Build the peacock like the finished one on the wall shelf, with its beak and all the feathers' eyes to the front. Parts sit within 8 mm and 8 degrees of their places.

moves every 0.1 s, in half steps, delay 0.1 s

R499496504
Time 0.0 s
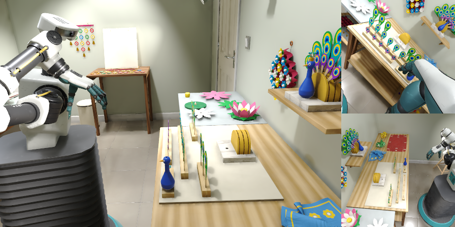C521 R424568455500600500597500524096t515488623i521606624m504606625r487607622l472604602e384548377

hold
Ri501500500r500489501l500498501
Ri502500500m501500500r500458494l502476507
Ri502500500m502500500r502437467l506446496
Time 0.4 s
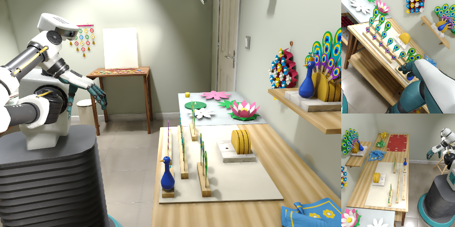C521 R424568455500600500597500524096t515488623i522605624m504606625r487590622l472597606e384548377

Rm502500500r503450448l507439468
Rr502477457l505462455
Rl501489465
Rl500500486
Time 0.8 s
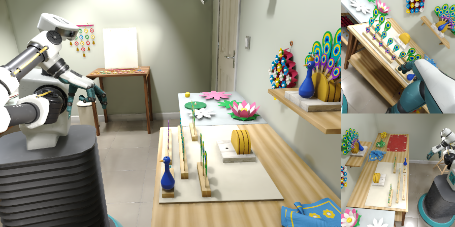C521 R424568455500600500597500524096t515488623i523606624m506606625r490540572l479538570e384548377

Rt500501500i501499500m500499500r500501495l500501494
Rt500512501i500485501m500488500
R499494506i500485501
Rt500514501i500487500m500488500
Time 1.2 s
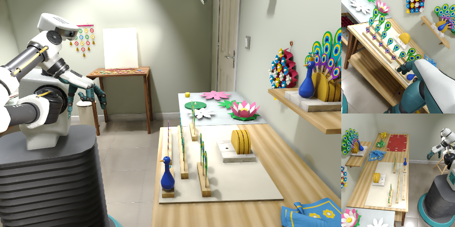C521 R424568455500600500597500524088t515495624i523596626m506599625r490540567l478539560e384548377

R499494504t500512500i500489500m500488500
Rt500513500i500488500m500488500
Rt500513500i500488500m500488500
Rt500512500i500488500m500488500
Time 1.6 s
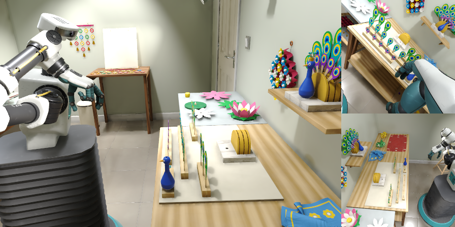C521 R424567455500600500597500524057t515510624i523581625m506584625r490540566l478539560e384548377

Rt500510500i500488500m500488500
Rt500509500i500495500m500489500
Rt500504500i500496500m500495500
R499490504t500503500m500496500e508498499
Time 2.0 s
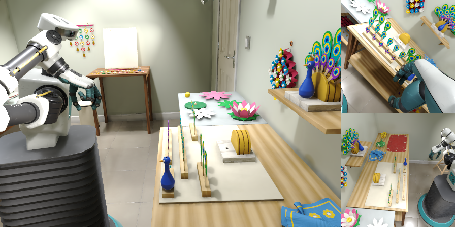C521 R424567455500600500597500524031t515523625i523569625m506570626r490540566l478539560e384548377

R499480504t500501500m500499500e504488497
R497470504t500508498i500496499m500495498r500500498l501500498e503476496
R497462504500500498500t500501500i500499500m500499500r500500499l501500499e505466495
R497452504t500506499i500497499m500497499r500500499e499454496
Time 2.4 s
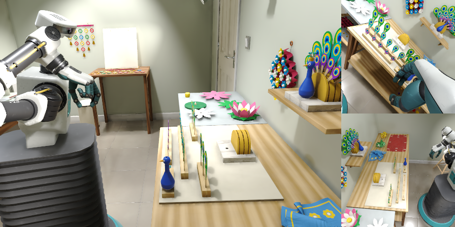C521 R423563455500600500597500524022t515528624i523565625m506566624r490540565l479539559e382542377

R497444504t500498501i500502501m500502501r500500501l500500501e488442498
R499440506i500502500e480436501
R499442506e486440500
R501448506e497448496
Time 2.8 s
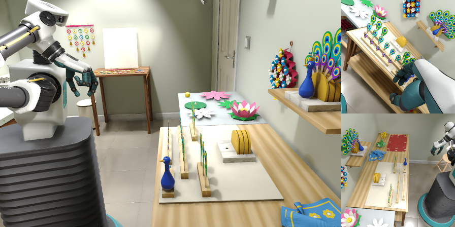C521 R423553455501600500597499524025t515527624i523567625m506567625r490540566l479539560e377532377

R501452506e503454496
R501452506e501452496
R501450504e499450496
R501448506e497450496
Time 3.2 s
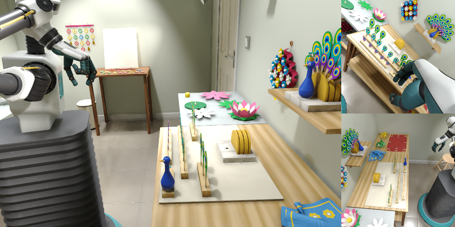C521 R423544455501600500597499524026t515526625i524567625m506568625r490540566l479539560e375520377

R501452506e501454496
R501452506e500452498
R501454506e503456496
R503450506e500452498
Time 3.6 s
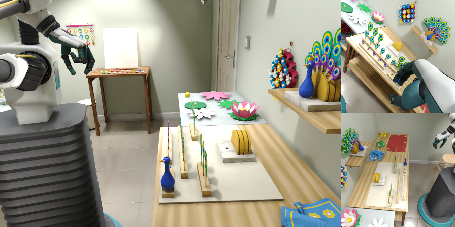C521 R423535455501600500597499524026t515526625i524567625m506568625r490540566l479539560e372509377

R503452506e503456496
R503454506e505456495
R501454506e507458495
R501452506e505456495
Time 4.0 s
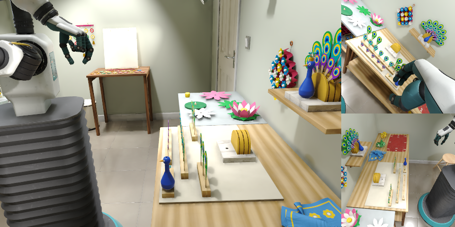C521 R423526455501600500597499524026t515526625i524567625m506568625r490540566l479539560e370498378

R503450506e505454495
R503450506e506454497
R503450506e504454497
R503454506e507460495
